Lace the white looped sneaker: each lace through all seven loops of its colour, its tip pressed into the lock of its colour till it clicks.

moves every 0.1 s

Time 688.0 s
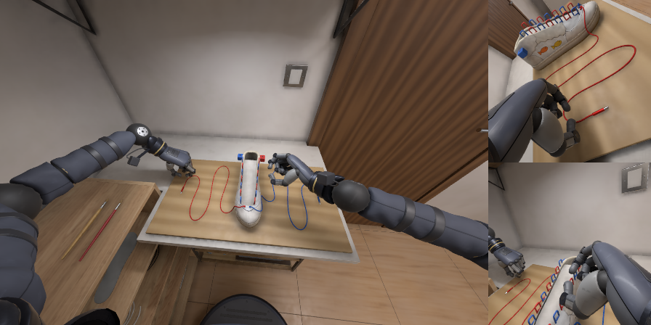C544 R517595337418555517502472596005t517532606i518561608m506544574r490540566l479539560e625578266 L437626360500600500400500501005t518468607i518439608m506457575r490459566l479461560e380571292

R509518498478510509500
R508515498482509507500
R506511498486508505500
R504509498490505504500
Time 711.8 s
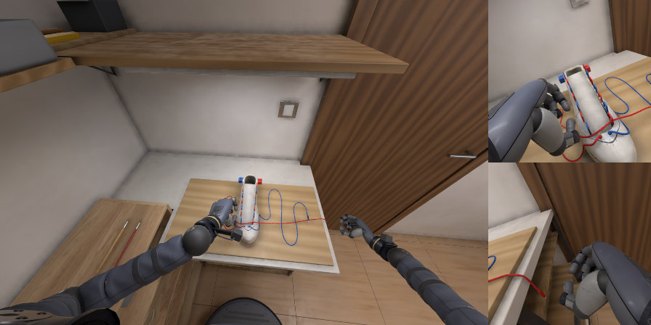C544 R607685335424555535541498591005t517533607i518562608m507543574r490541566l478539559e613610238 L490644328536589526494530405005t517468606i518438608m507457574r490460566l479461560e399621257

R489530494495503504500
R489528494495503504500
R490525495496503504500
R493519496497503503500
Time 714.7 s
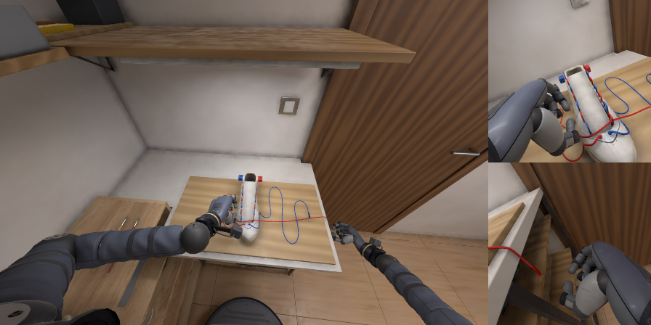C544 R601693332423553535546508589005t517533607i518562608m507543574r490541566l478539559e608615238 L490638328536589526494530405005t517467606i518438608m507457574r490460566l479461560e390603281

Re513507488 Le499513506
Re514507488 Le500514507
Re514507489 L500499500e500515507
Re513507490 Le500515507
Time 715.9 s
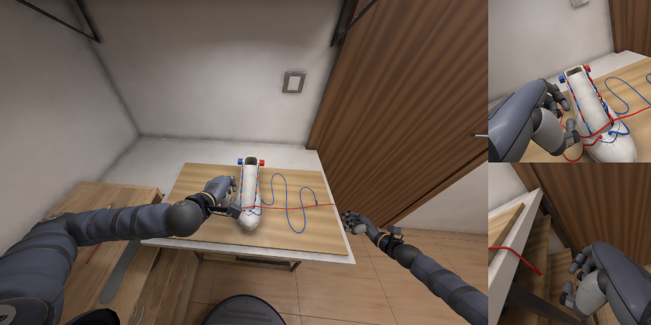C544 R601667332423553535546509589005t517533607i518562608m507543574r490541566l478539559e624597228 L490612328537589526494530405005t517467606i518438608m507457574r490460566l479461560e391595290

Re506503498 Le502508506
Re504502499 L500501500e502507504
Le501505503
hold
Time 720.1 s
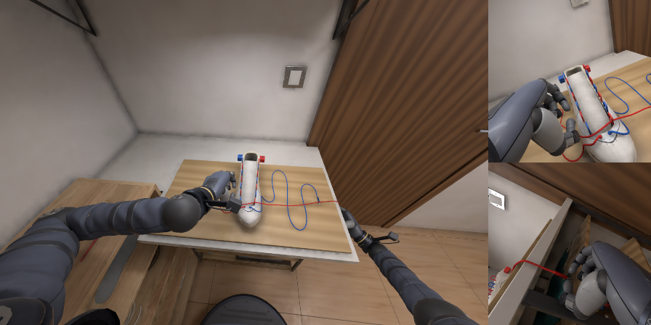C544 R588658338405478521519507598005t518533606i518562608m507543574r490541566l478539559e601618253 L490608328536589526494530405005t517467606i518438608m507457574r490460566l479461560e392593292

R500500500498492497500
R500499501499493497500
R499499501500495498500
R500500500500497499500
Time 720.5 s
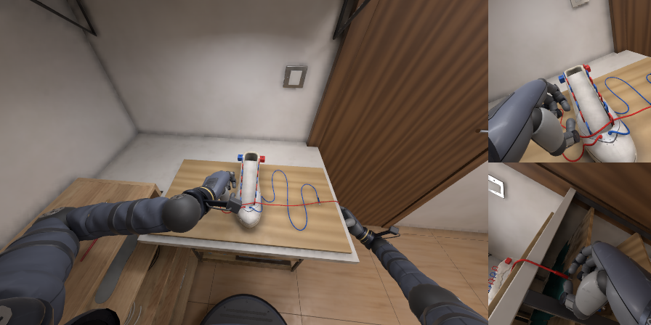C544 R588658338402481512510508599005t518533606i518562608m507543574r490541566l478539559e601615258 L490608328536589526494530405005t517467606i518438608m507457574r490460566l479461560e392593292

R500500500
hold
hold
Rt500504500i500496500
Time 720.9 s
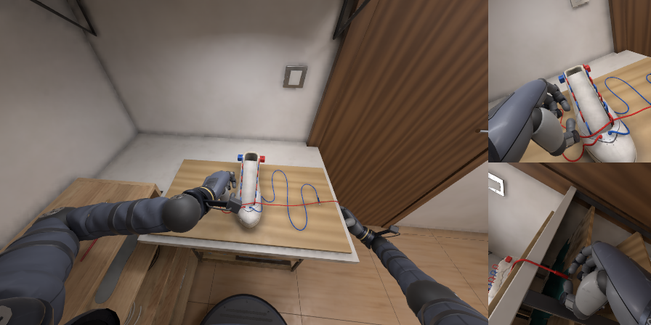C544 R588658338402482511509509599005t518533606i518562608m507543574r490541566l478539559e601615260 L490608328536589526494530405005t517467606i518438608m507457574r490460566l479461560e392593292

Rt500505500i500495500
Ri500495500
Ri501495500
Ri501495500
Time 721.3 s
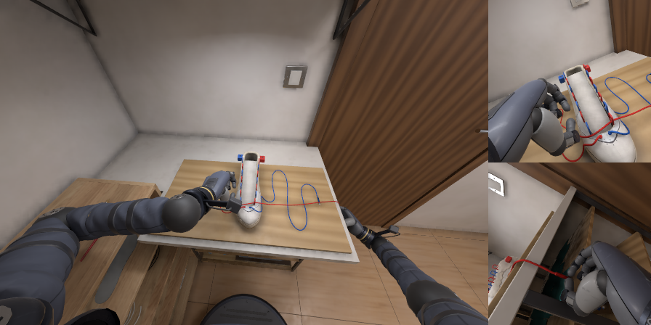C544 R588658338402482511509508599000t518538607i519555608m507543574r490541566l478539559e601615259 L490608328536589526494530405005t517467606i518438608m507457574r490460566l479461560e392593292

Ri501495500
Rt500502500
Rt500504500
hold
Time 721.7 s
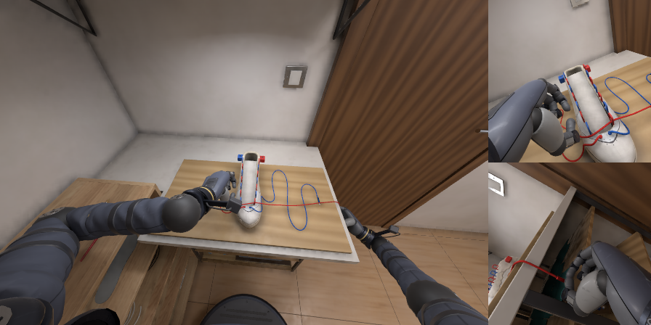C544 R588658338402482511509509599000t517540607i519552608m507543574r490541566l478539559e601615259 L490608328536589526494530405005t517467606i518438608m507457574r490460566l479461560e392593292

Rt500500499i500499499
Rt500502498i500496498m500500498r500500499l500500499
Rm500500497r500500497l501501498
Rm500500497l501500497
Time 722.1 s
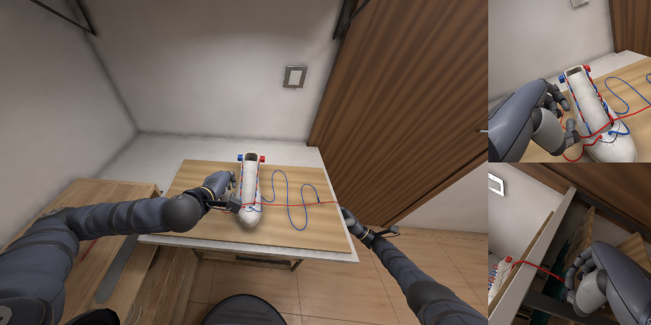C544 R588658338402482511509509599000t517540606i519551608m507544572r490541564l479539558e601615259 L490608328536589526494530405005t517467606i518438608m507457574r490460566l479461560e392593292

Rm500500497r500500497l501501498
Rm500500497r500501498l500501498
Rr500501498
hold
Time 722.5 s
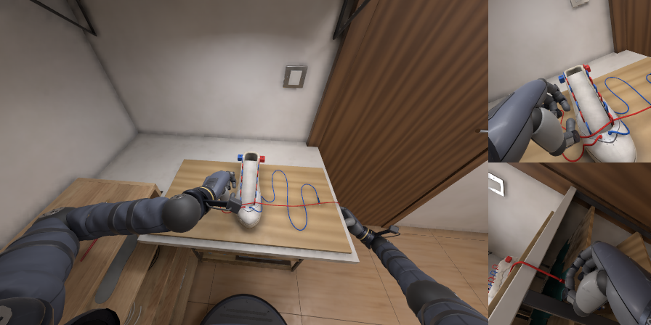C544 R588658338402482511509509599000t517540606i519551608m507544569r490541561l479540555e601615259 L490608328536589526494530405005t517467606i518438608m507457574r490460566l479461560e392593292

Rr500500499
Rt501502499i501498499m500500499
hold
hold
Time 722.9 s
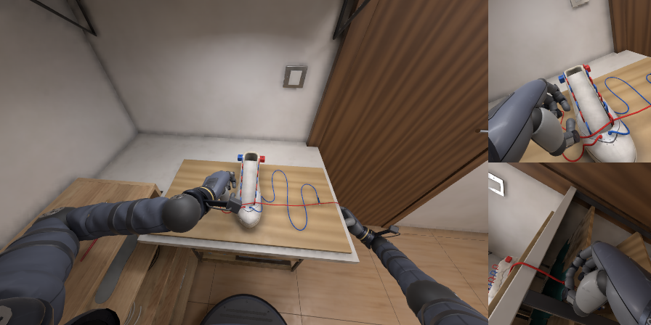C544 R588658338402482511509508599000t518539606i520551608m507544568r490541561l479540555e601615259 L490608328536589526494530405005t517467606i518438608m507457574r490460566l479461560e392593292

hold
hold
hold
Rt500501499
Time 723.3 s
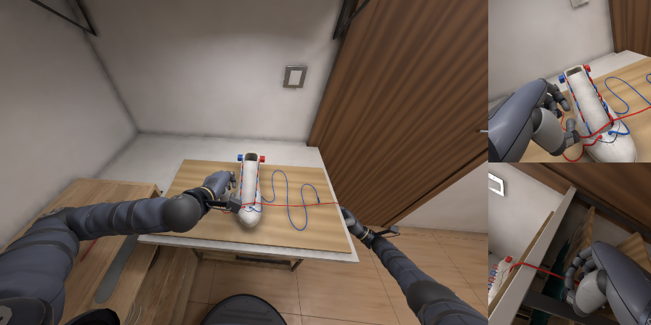C544 R588658338402482511509508599000t518539606i520551608m507544568r490541561l479540555e601615259 L490608328536589526494530405005t517467606i518438608m507457574r490460566l479461560e392593292

Rt500502498i500498498
Rt500503498i500497498m500500499r500500499l500500499
hold
Rr500500498l500500499
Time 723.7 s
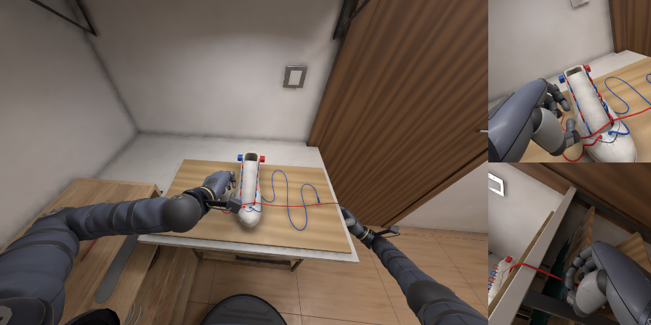C544 R588658338402482511509509599000t517539606i520551607m507544567r490541560l478540554e601615259 L490608328536589526494530405005t517467606i518438608m507457574r490460566l479461560e392593292

Rm500500499
hold
Rl501500499
Rr500501500
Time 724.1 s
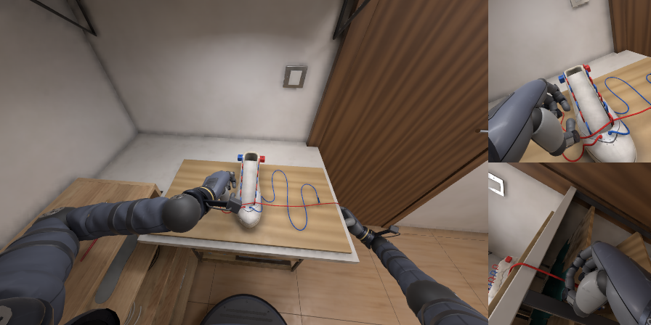C544 R588658338402482511509509599000t517539606i520551608m507544567r490541559l479540554e601615259 L490608328536589526494530405005t517467606i518438608m507457574r490460566l479461560e392593292

hold
hold
hold
hold
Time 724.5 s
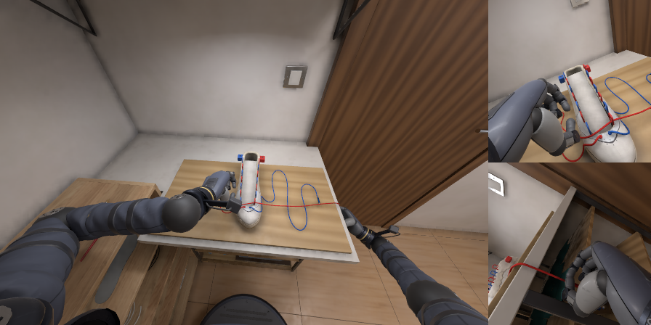C544 R588658338402482511509509599000t517539606i520551608m507544567r490542559l479540553e601615259 L490608328536589526494530405005t517467606i518438608m507457574r490460566l479461560e392593292

R501500499500501499500
R502501499499502498500t501501500i500500499m499500501r500499501l500500501
R504502499499503496500t500496500i499506500m499500505r500500503l500500503
R505502499499504495500t500494500i498510500m500500504r500498506l500499503
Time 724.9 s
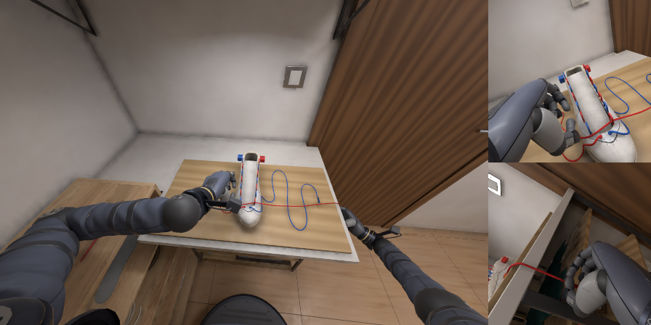C544 R589659337402486514513509599000t518538606i519554607m506543569r490542561l479540555e603615256 L490608328536589526494530405005t517467606i518438608m507457574r490460566l479461560e392593292

R505502498499504495500t500494501i499509501r500499505
R505503497499504495500t500496501m500500502r500498503l500500502
R504506497499503496500i500502500m500500502r500500502l500500502
R504508497499503497500m500500503
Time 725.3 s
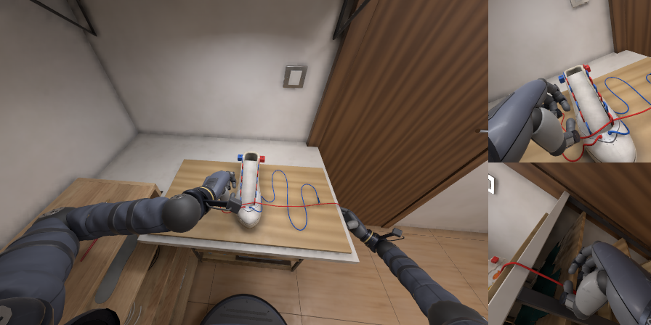C544 R591661337402493519518509598004t517533607i518561608m506544572r490540566l478540558e606615250 L490608328536589526494530405005t517467606i518438608m507457574r490460566l479461560e392593292

R504510496499503497500m500500502l500500502
R504509496500503497500
R503507497500502497500
R502505498l501499501
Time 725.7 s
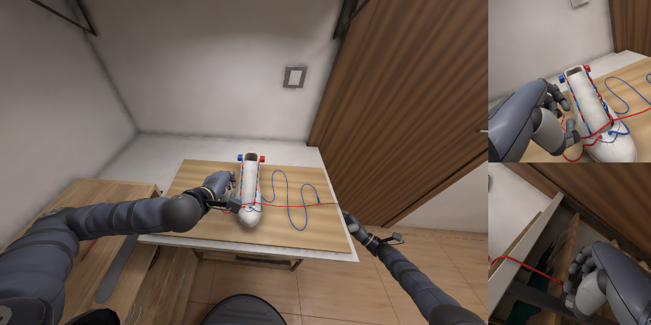C544 R592665335403497522522509597004t517533607i518561608m506543574r490540566l478540559e606615249 L490608328536589526494530405005t517467606i518438608m507457574r490460566l479461560e392593292

R501503499
hold
hold
hold
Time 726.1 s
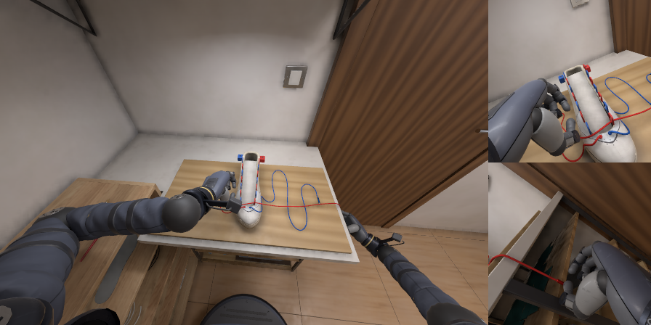C544 R592666335403497522522509597004t517533607i518561608m506543574r490540566l479539560e605615249 L490608328536589526494530405005t517467606i518438608m507457574r490460566l479461560e392593292

hold
hold
hold
hold
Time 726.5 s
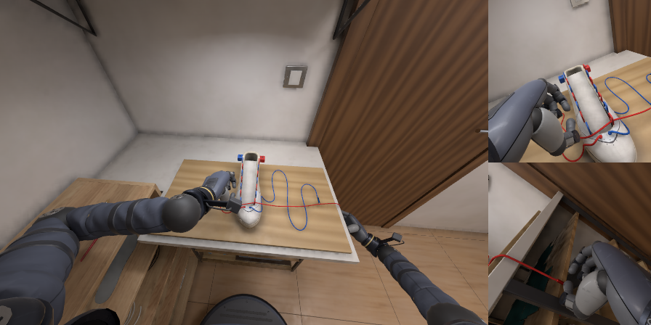C544 R592666335403497522522509597004t517533607i518561608m506543574r490540566l479539560e605615249 L490608328536589526494530405005t517467606i518438608m507457574r490460566l479461560e392593292

hold
hold
hold
hold
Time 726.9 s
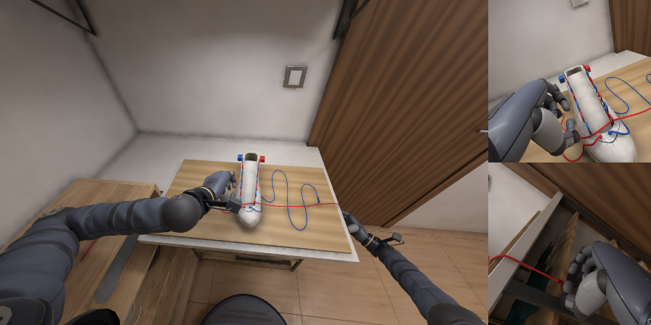C544 R592666335403497522522509597004t517533607i518561608m506543574r490540566l479539560e605615249 L490608328536589526494530405005t517467606i518438608m507457574r490460566l479461560e392593292

hold
hold
R500499499e503503493 L500502500
Re506505488 L500506500e500507500
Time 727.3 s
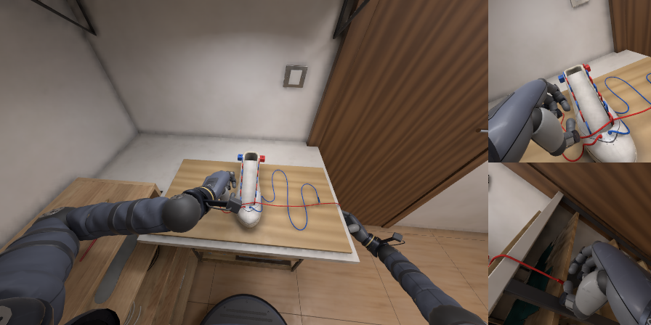C544 R592664335403497522522509597004t517533607i518561608m506543574r490540566l479539560e606615249 L490608328536589526494530405005t517467606i518438608m507457574r490460566l479461560e392592292

Re509507486 L500510500e500511500
Re510508487 L500513499e500513500
R500500500e509508487 L500514500e500514500
R500500501e507507490 L500511500e500512500
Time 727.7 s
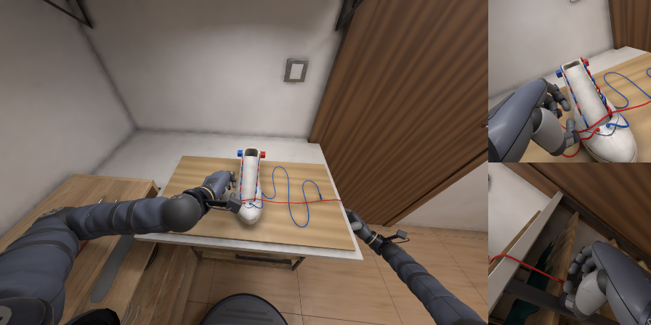C544 R592659335403497522522509597004t517533607i518561608m506543574r490540566l479539560e609613243 L490608328537589526494530405005t517467606i518438608m507457574r490460566l479461560e392592292

Re504504494 L500507500e500508500
R500500500
hold
hold
hold
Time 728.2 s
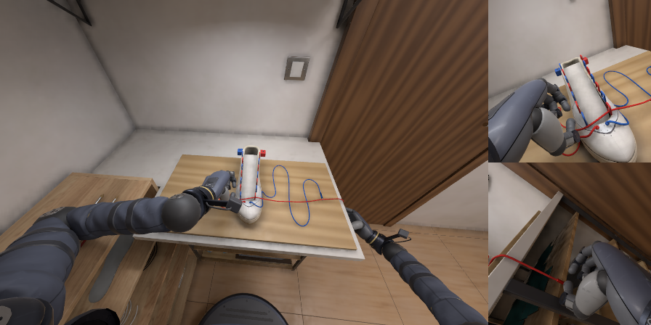C544 R593658335403497523522509597004t517533607i518561608m506543574r490540566l479539560e611612242 L490607328536589526494530405005t517467606i518438608m507457574r490460566l479461560e392593292

R498501500500498501500
R497502499500496503500
R495504500500494506500
R493505499500492508500
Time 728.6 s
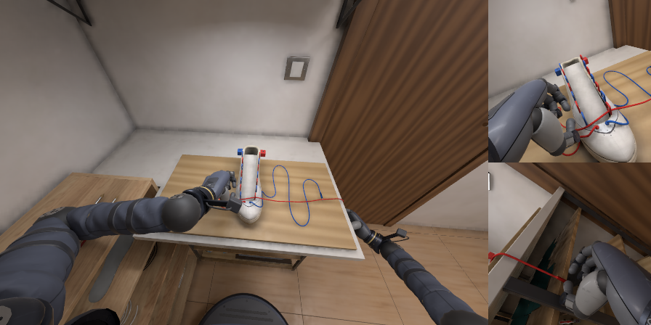C544 R591659335402491516515510598004t517533607i518561608m506543574r490540566l479539560e608614247 L490607328536589526494530405005t517467606i518438608m507457574r490460566l479461560e392593292

R493503500500493506500
R494501500500495504500
R494500500
R494500500500499501500
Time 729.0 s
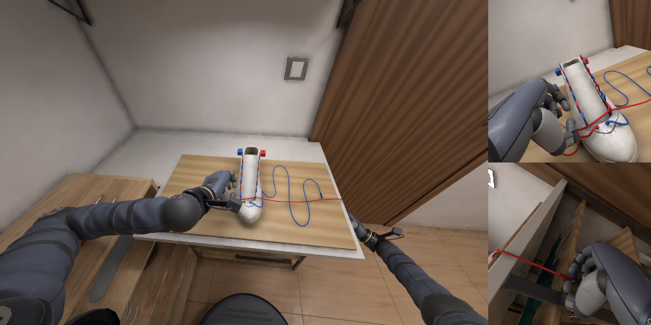C544 R588659334402485510508511599004t517533607i518561608m506543574r490540566l479539560e604615254 L490607328536589526494530405005t517467606i518438608m507457574r490460566l479461560e392593292

R496500501500499501500
R497500501
hold
hold
hold
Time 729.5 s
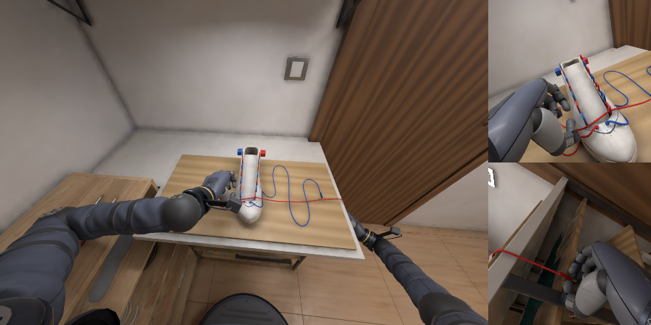C544 R587659335402485509508511599004t518533606i518561608m506543574r490540566l479539560e604615254 L490607328536589526494530405005t517467606i518438608m507457574r490460566l479461560e392593292

R500499499t500505500i500495500
hold
R500499500
Ri501495500
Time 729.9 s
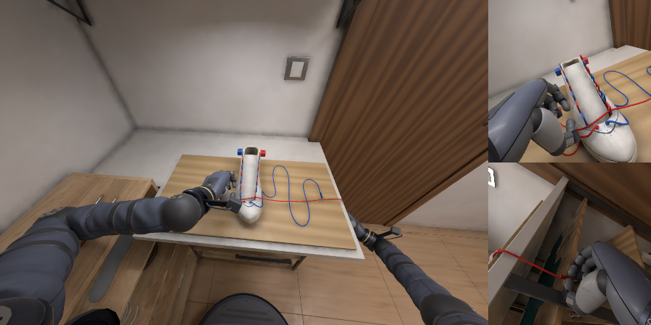C544 R587659334402485509508511599000t518537607i518557608m506543574r490540566l479539560e604615253 L490607328536589526494530405005t517467606i518438608m507457574r490460566l479461560e392593292

Ri501495500
Rt500501500i501495500
Rt500498499i500499499
Rt500501498i500498498m500500498r500500498l500501498
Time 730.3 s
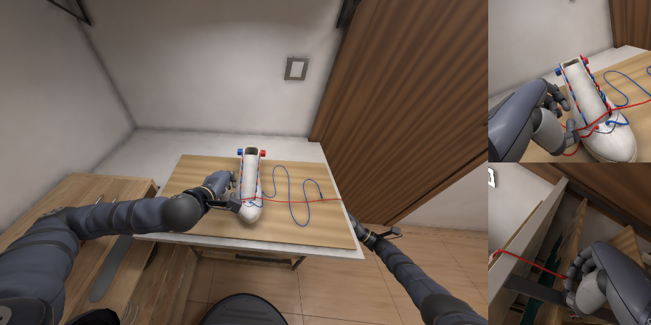C544 R587659334402485509508511599000t518537606i519553608m506543574r490540566l479539560e604615253 L490607328536589526494530405005t517467606i518438608m507457574r490460566l479461560e392593292

Rm500500497r500500497l500500497
Rt500504499i500497499m500500497
Rm500500497r500500497l500500497
Rm500500497r500500497
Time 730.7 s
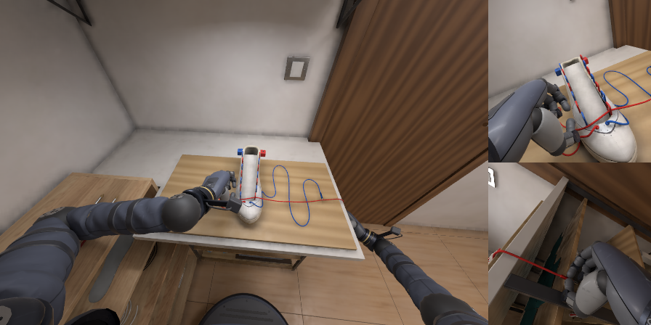C544 R587659334402485509508511599000t517537606i519553608m507544570r491540563l479539556e604615253 L490607328536589526494530405005t517467606i518438608m507457574r490460566l479461560e392593292

Rm500500497l501501498
Rm500500497r500501498l500501498
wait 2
Rt501503498r499501499
R502499500
